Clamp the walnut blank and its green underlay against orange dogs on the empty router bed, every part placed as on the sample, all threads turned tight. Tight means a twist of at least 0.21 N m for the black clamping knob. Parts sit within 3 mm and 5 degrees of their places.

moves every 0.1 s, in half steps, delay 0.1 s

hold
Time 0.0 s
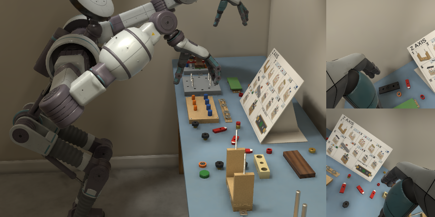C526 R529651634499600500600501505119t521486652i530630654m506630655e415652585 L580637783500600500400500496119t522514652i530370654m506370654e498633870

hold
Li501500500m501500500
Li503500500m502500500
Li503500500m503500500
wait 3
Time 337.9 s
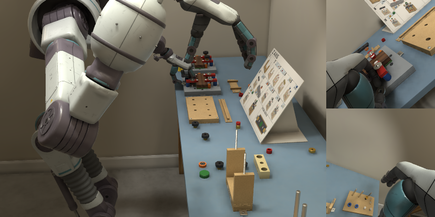C526 R534587504500600500597500476119t521486652i530630654m506630655e444622485 L524717791509599506401509513009t524463633i527424636m509445581e381653797

L506492501m500500502
L504490500m500501503
L504486500i501503499
L502484500
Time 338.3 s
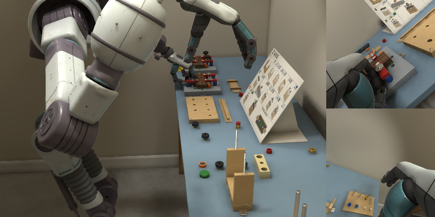C526 R534587504500600500597500476119t521486652i530630654m506630655e444622485 L525715791510599506401509513008t525463633i526424635m509445584e381653798

L502484500
L500486500
L500490500
hold
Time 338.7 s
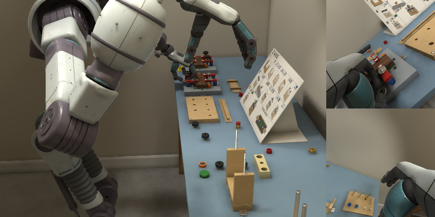C526 R534587504500600500597500476119t521486652i530630654m506630655e444622485 L525712791510599506401509513008t525463633i527424635m509446584e381652798

hold
hold
L500494500
L500484500
L502476500
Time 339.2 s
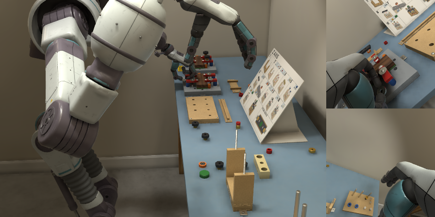C526 R534587504500600500597500476119t521486652i530630654m506630655e444622485 L525711791510599506401509513008t525463633i527424635m509446584e381651799

L504472502
L505472507500500502500
L509476511
L516480518500500504500
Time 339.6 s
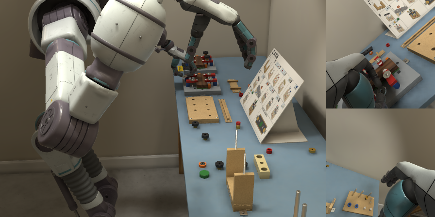C526 R534587504500600500597500476119t521486652i530630654m506630655e444622485 L526706791509599506401508513008t525463633i527424635m509446584e383649801

L520484524
L525488529500500504500
L525498531499500506500
L525502529
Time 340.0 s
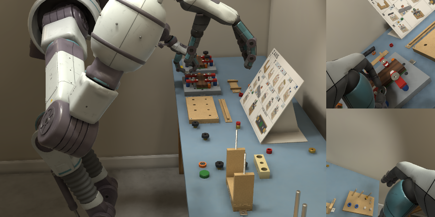C526 R534587504500600500597500476119t521486652i530630654m506630655e444622485 L530703796506600506401505513008t525463633i527424635m509446584e389645805

L522506524500500504500
L516508520
L511506513500500502500
L503506506
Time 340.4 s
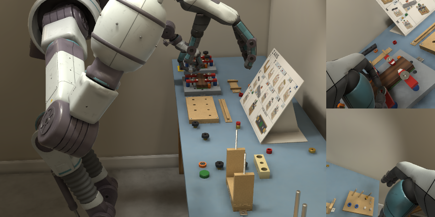C526 R534587504500600500597500476119t521486652i530630654m506630655e444622485 L534704801504600505401503513008t525463633i527424635m509446584e394643808

hold
L500500500
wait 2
L502502500
L502504498
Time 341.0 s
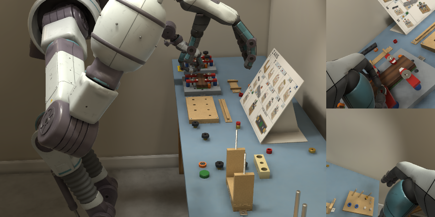C526 R534587504500600500597500476119t521486652i530630654m506630655e444622485 L535705802503600505401502513008t525463633i527424635m509446584e394643808

L502506498
L502506500
L500508500
L500508500
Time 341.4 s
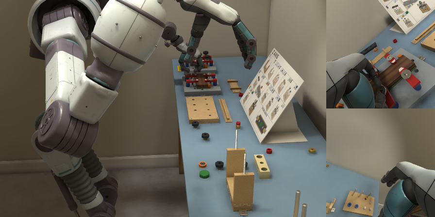C526 R534587504500600500597500476119t521486652i530630654m506630655e444622485 L535706802503600505401503513008t525463633i527424635m509446584e395644808

L500508500
L500506500
L498508500
L500508500
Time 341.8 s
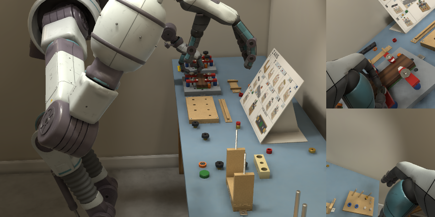C526 R534587504500600500597500476119t521486652i530630654m506630655e444622485 L535707802503600505401503513008t525463633i527425635m509446584e394644807

L500506500
L500506500
hold
L500504500
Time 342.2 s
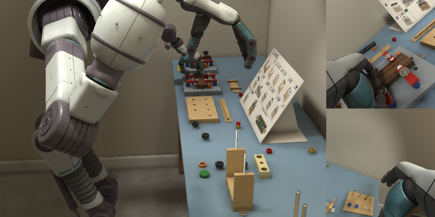C526 R534587504500600500597500476119t521486652i530630654m506630655e444622485 L535709802503600505401503513008t525463633i527425635m509446584e395645807

hold
L500500500
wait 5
Li500502499m500500501
Lt500499500i500501500
Lt500501500i500499500m500500499
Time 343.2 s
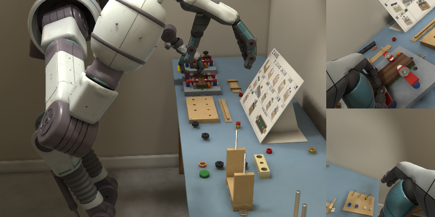C526 R534587504500600500597500476119t521486652i530630654m506630655e444622485 L535709802503600505401503513008t525464633i527425635m509446585e395644807

Lm500500499
Lt500501500
Lt500502500i500496500m500500502
Lt500504500i499495500
Lt500505500i499493500m500500504
Lt500502500i499495500m500500505
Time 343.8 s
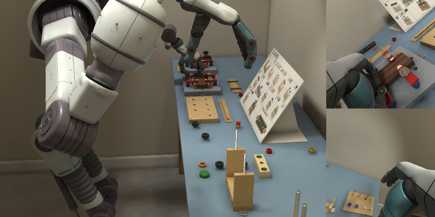C526 R534587504500600500597500476119t521486652i530630654m506630655e444622485 L535709802503600505401503513014t525467633i527420635m509446586e395644807

Lm500500505
Lt499499500m500500504
hold
L500498500
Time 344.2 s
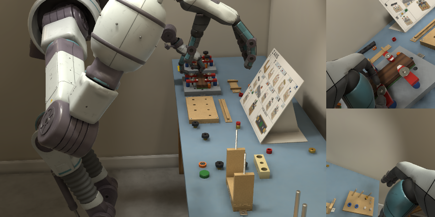C526 R534587504500600500597500476119t521486652i530630654m506630655e444622485 L535709802503600505401503513017t524468633i526416635m509446592e395644807

L500492500m500500501
L500482500
L500468500
L500454500
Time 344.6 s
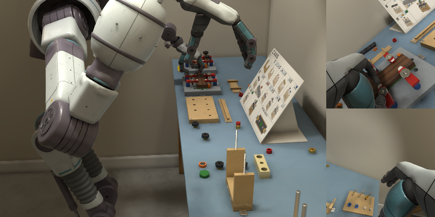C526 R534587504500600500597500476119t521486652i530630654m506630655e444622485 L535705802503600505401503513017t524468633i526416635m509446593e394643808

L500454500
L500464500
L500480500
hold
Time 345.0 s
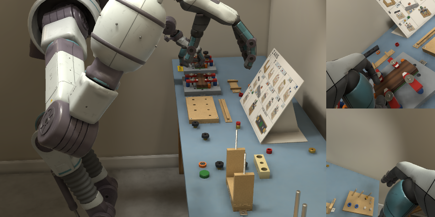C526 R534587504500600500597500476119t521486652i530630654m506630655e444622485 L535697802503600505401503513017t524468633i526416635m509446593e394641809

hold
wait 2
Lt500501503i499497504m500500502
Lt501510512i500486514m499498518
Lt501523519i503470519m498476546
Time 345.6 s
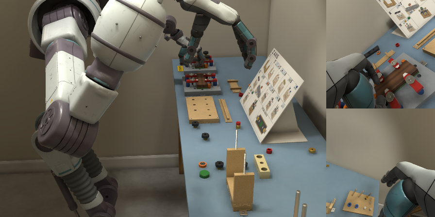C526 R534587504500600500597500476119t521486652i530630654m506630655e444622485 L535697802503600505401503513019t524469635i525413638m509446595e394641809

Lt501534516i504462512m499447555
Lt498532507i507473503m501437538
Lt497521499i506488498m502455513
Lt497510498i504496499m502475501
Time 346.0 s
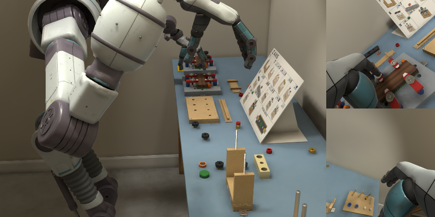C526 R534587504500600500597500476119t521486652i530630654m506630655e444622485 L535697802503600505401502513106t524507654i531373654m508389655e394641809

Lt498505499m501486500
hold
hold
L500482500t500497501i500506501m500504500
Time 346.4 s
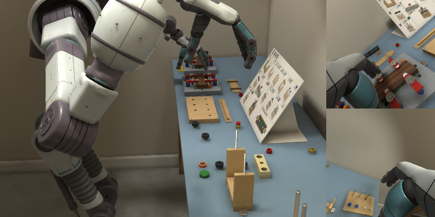C526 R534587504500600500597500476119t521486652i530630654m506630655e444622485 L535697802503600505401503513119t521514652i533370653m509370655e394641809

L501466494t500494501i500510501m500509499
L500464478t500491501i500511500m500511499
L500474460t500490501i500510500m500511500
L499484432498502502500t500490500i500510500m500510500
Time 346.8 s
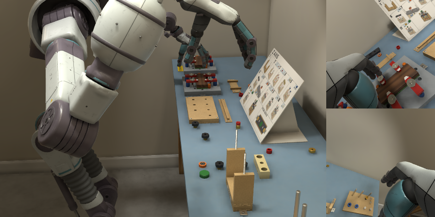C526 R534587504500600500597500476119t521486652i530630654m506630655e444622485 L535692799503600505401503513104t521505653i533382654m509380654e394640809

L499490407t500490500i500510500m500510500
L498496393498502500500t500490500i500510500m500511500
L497500389498504500500t500490500i500510500m500511500
L497502387t500490500i500511500m500511500
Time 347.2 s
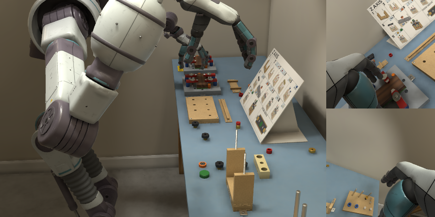C526 R534587504500600500597500476119t521486652i530630654m506630655e444622485 L535690780503600504401502514078t521493653i533395654m509394654e397642809

L497504387498504502500t500490500i500511500m500511500
L497506385t500491500i500511500m500511500
L497508385t500491500i500505500m500506500
L497510385498504500500t500491500i500505500m500504500
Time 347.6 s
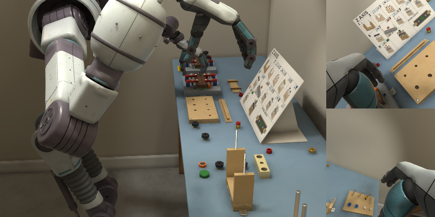C526 R534587504500600500597500476119t521486652i530630654m506630655e444622485 L534691756502600504401501516052t521481654i533409655m509408654e405647808

L497510387t500501500i500501500m500501500
L497512387496504502500t500498499i500504499m500504499
L497514387496504502500t500498500i500501500m500502500
L499516387t500499500i500499500m500499500
